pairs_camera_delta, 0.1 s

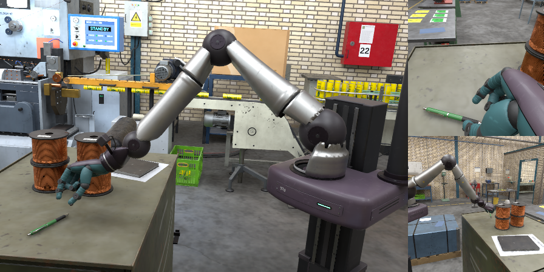R -373 166 1059, -41 87 -26, -86 -29 42, 17, tips 15 25 124, 15 69 126, 6 43 74, -10 40 66, -22 39 60. Camera 1564, 6 -96 -26

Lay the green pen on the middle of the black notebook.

position x=-25 y=+11 z=-18 rotation rx=-1.2 ry=-0.4 rz=-2.7 grip=+1 thumb thumb_x=+0 thumb_y=+0 thumb_z=+0 index index_x=+1 index_y=+0 index_z=-1 middle middle_x=+0 middle_y=+0 middle_z=+0 ring ring_x=+0 ring_y=+0 ring_z=+0 little little_x=+0 little_y=+0 little_z=+0
